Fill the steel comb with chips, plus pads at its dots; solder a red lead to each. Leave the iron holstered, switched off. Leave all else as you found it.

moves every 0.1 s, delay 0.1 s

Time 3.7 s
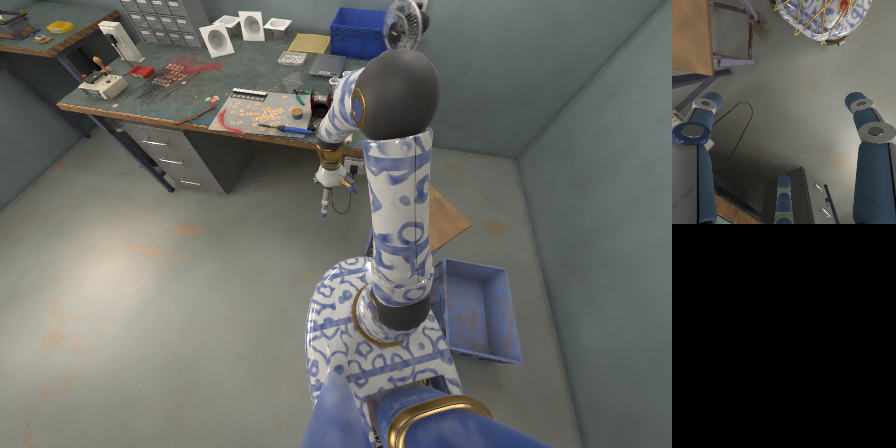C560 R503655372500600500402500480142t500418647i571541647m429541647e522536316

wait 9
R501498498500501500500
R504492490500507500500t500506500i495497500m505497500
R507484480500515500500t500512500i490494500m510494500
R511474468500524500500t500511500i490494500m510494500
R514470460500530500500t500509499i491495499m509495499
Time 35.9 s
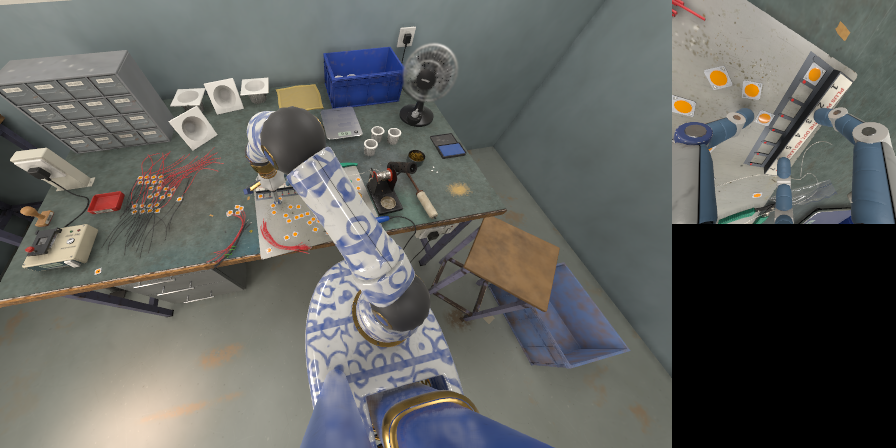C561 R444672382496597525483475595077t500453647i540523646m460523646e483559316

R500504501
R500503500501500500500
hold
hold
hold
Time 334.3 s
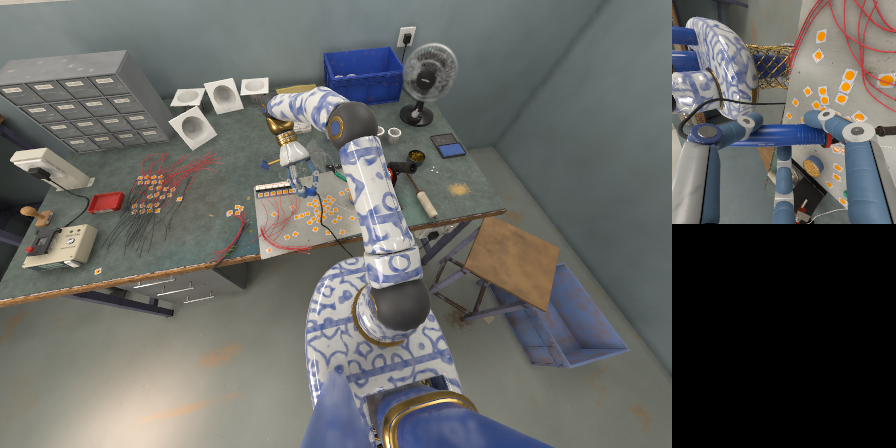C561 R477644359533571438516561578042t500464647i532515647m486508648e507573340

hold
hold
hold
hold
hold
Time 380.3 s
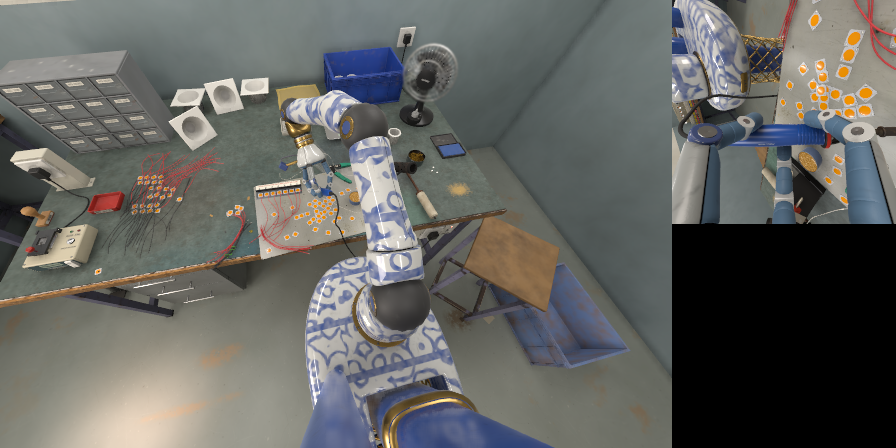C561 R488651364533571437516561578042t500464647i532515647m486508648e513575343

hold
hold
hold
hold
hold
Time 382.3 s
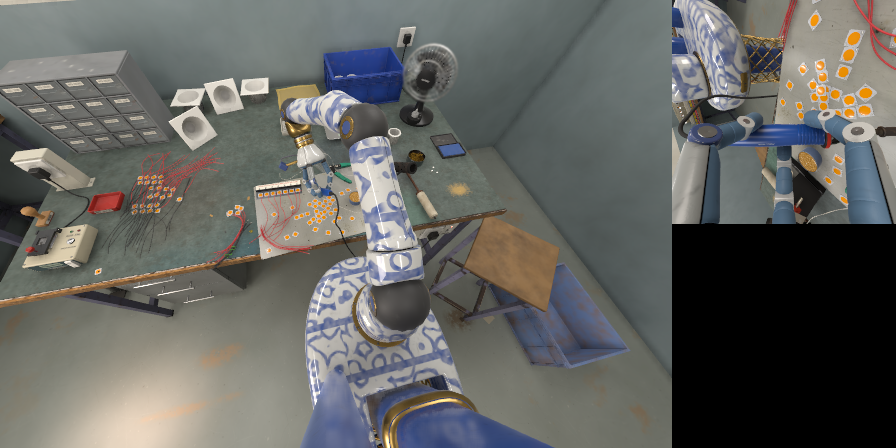C561 R488651364533571437516561578042t500464647i532515647m486508648e513575343

R492492497
R483495494
R478498493
R479501493
R487502496
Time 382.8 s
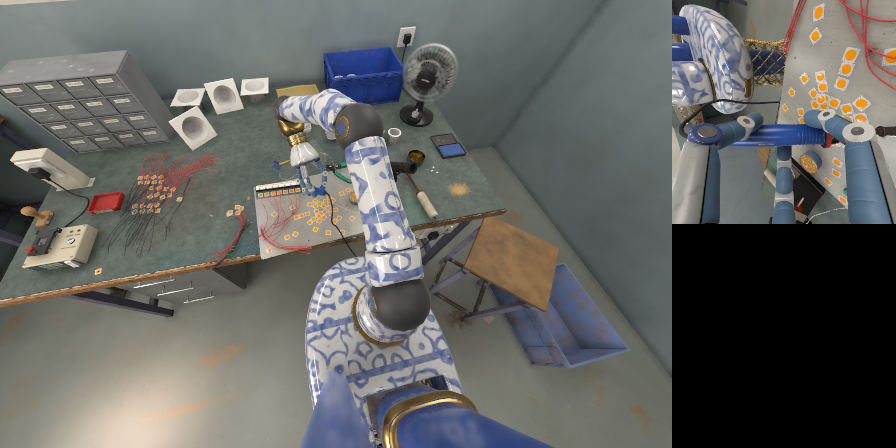C561 R483648362533571437516561578042t500464647i532515647m486508648e510575342

hold
hold
hold
hold
R501501500
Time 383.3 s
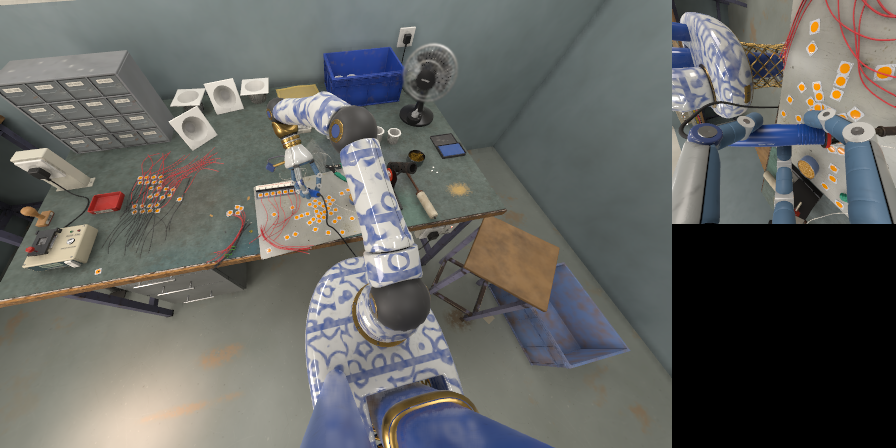C561 R479648361533571437516561577042t500464647i532515647m486508648e508576342

R501503500
R501503500
R501503500
R501502499
hold
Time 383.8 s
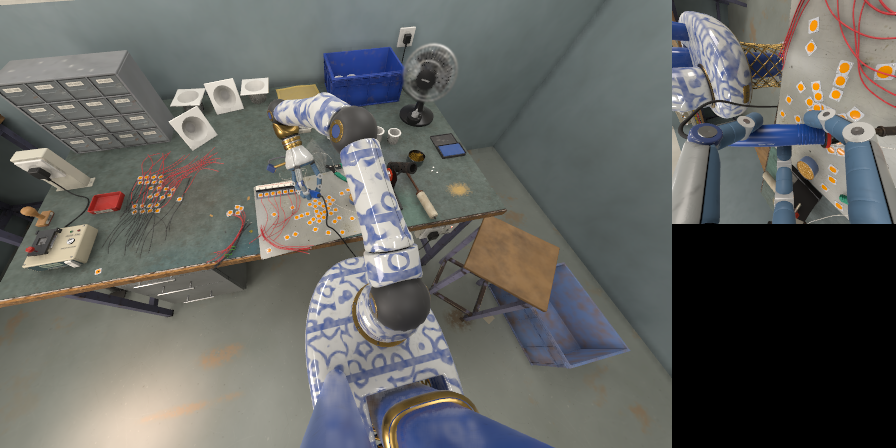C561 R480650361533571437516561577042t500464647i532515647m486508648e508576342

R500500499
hold
hold
hold
hold
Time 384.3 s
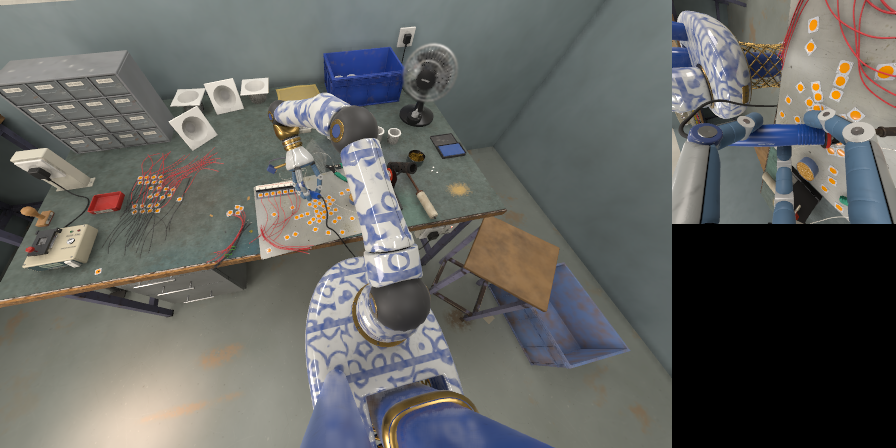C561 R480650361533571437516561578042t500464647i532515647m486508648e508576342

R499500500
hold
R499500500
hold
hold
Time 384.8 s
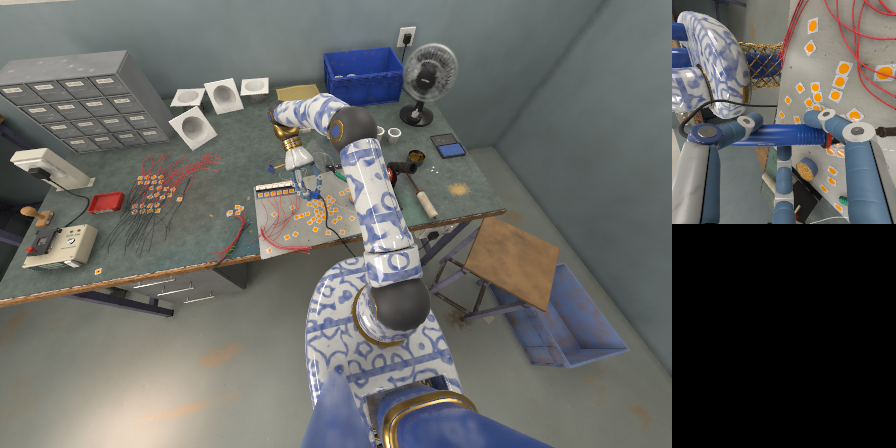C561 R480650361533571437516561578042t500464647i532515647m486508648e508576342

hold
hold
hold
hold
hold
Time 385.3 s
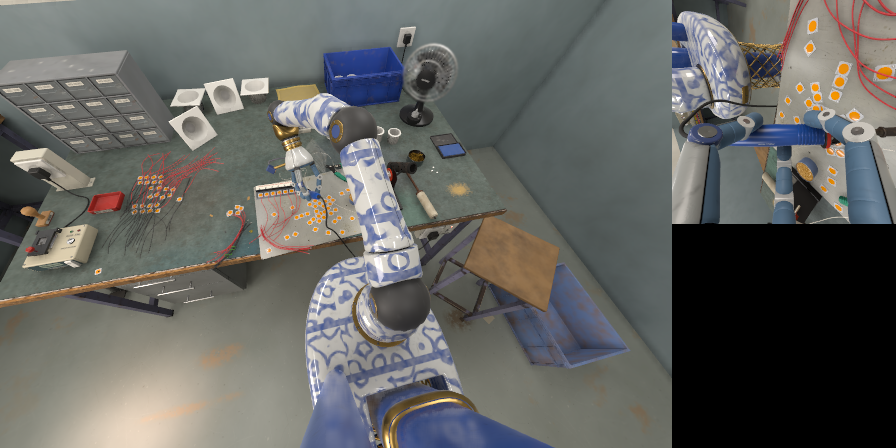C561 R479650361533571437516561578042t500464647i532515647m486508648e508576342

hold
hold
hold
hold
hold
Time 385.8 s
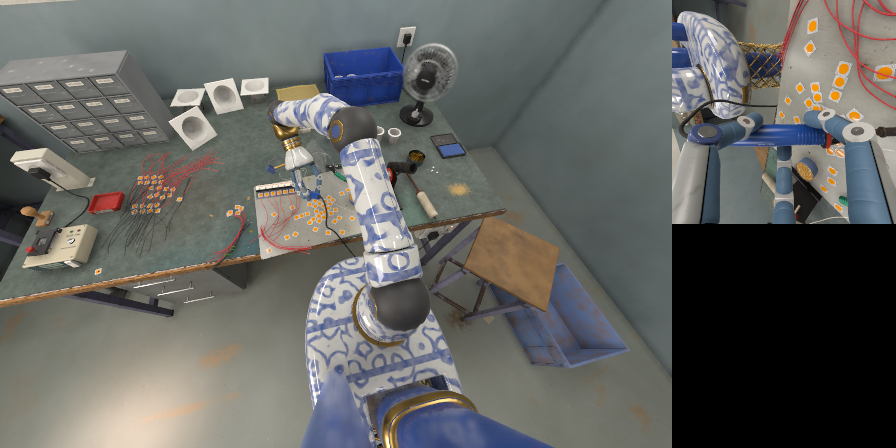C561 R479650361533571437516561578042t500464647i532515647m486508648e508576342

hold
hold
hold
hold
hold
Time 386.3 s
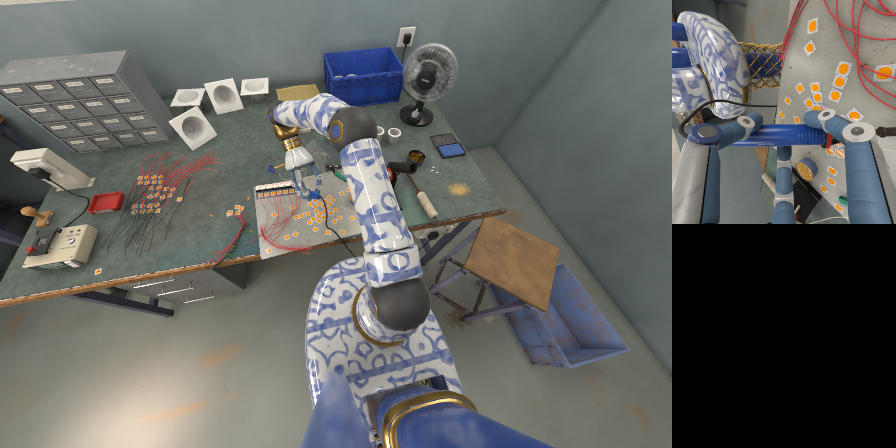C561 R479650361533571437516561578042t500464647i532515647m486508648e508576342

hold
hold
hold
hold
hold
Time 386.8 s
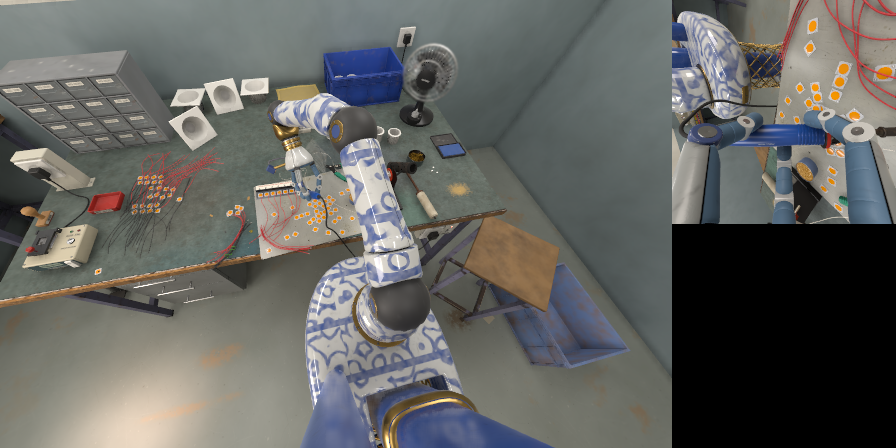C561 R479650361533571437516561578042t500464647i532515647m486508648e508576342

hold
hold
hold
hold
hold
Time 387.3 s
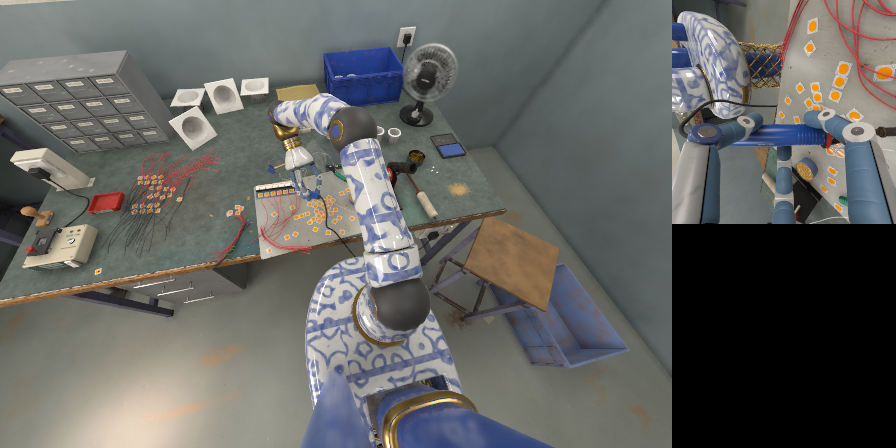C561 R479650361533571437516561578042t500464647i532515647m486508648e508576342

hold
hold
hold
hold
hold
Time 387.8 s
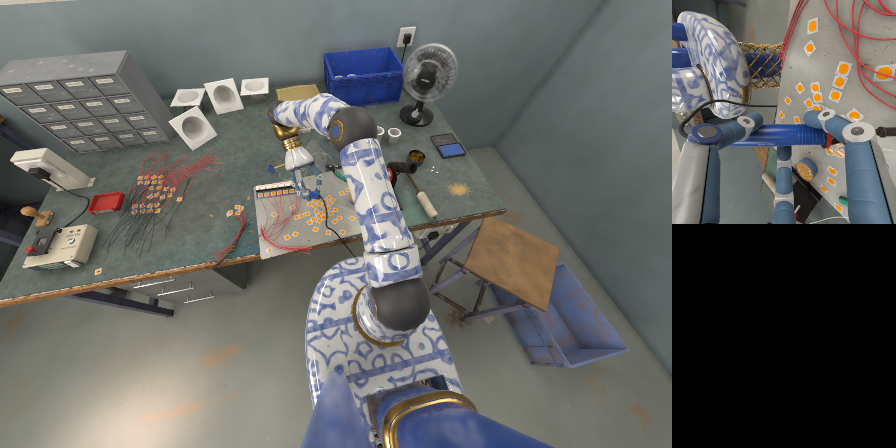C561 R479650361533571437516561578042t500464647i532515647m486508648e508576342

R500496499
R500494499
R502495499
R503498499
hold
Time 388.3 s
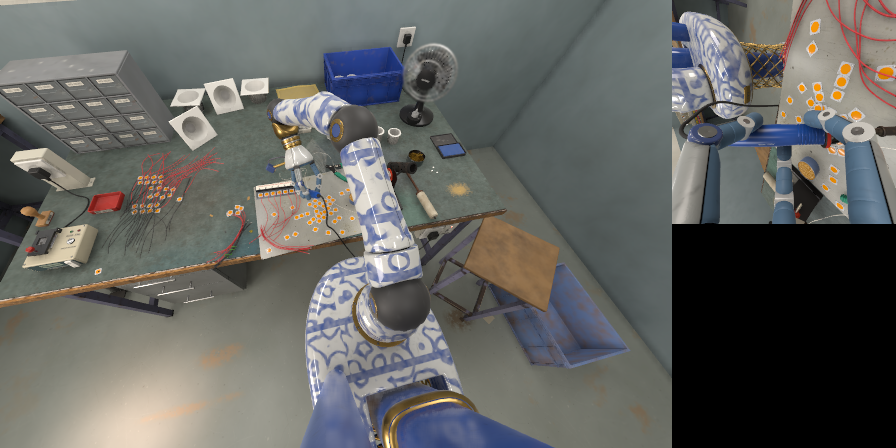C561 R480649361533571437516561578042t500464647i532515647m486508648e508575342

hold
hold
hold
hold
R495497499
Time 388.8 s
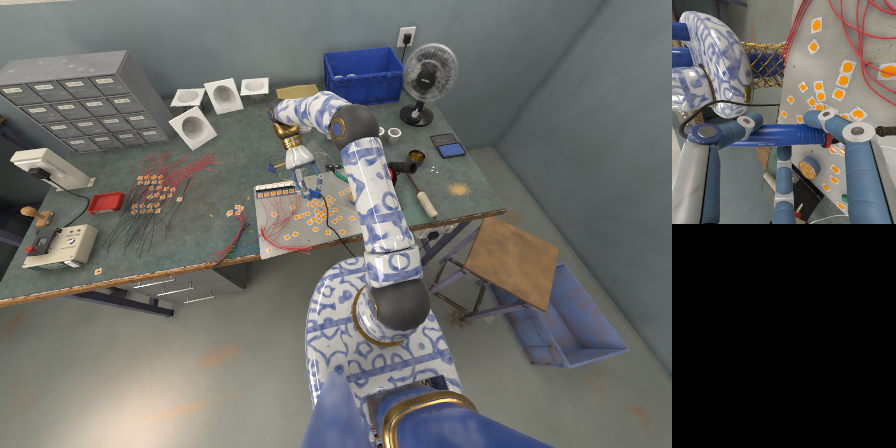C561 R480649360533571437516561577042t500464647i532515647m486508648e508575342

R489496499
R486498499
R488501499
R493501499
R497500499
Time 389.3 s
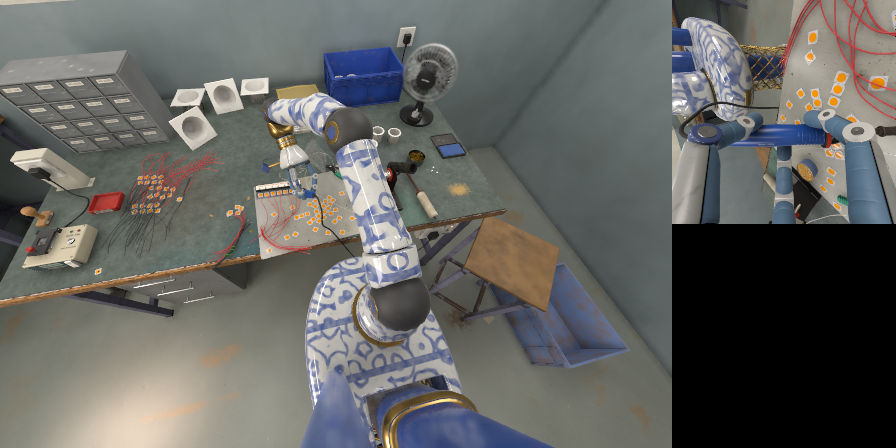C561 R475648360533571437516561577042t500464647i532515647m486508648e505577342

hold
hold
hold
R500501500
R500503501
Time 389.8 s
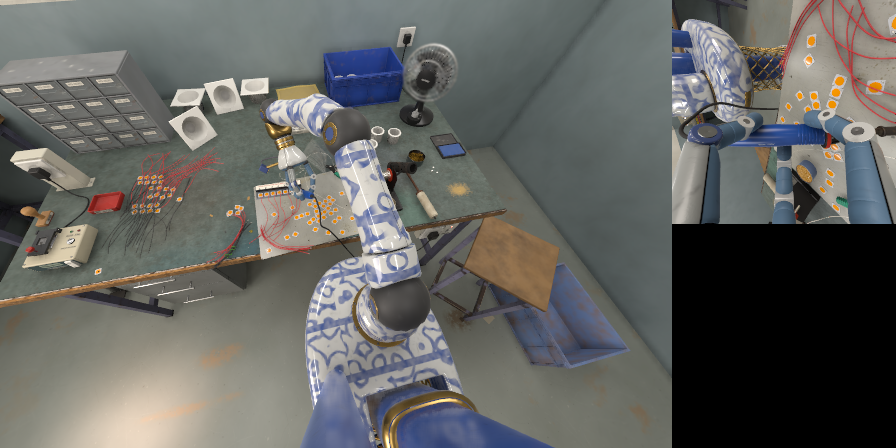C561 R475648360533571437516561578042t500464647i532515647m486508648e505577342

R500503501
R500502500
hold
hold
R499500500
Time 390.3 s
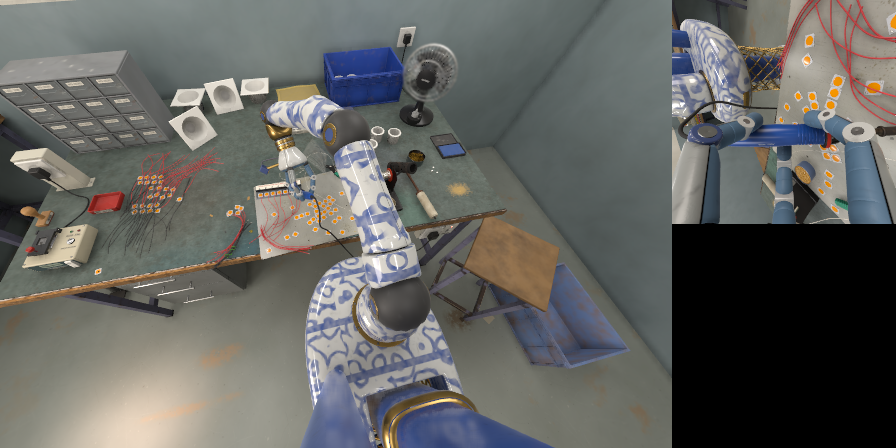C561 R474650360533571437516561577042t500464647i532515647m486508648e504578342

R498500500
R498500500
R498499500
R498499500
R498500499
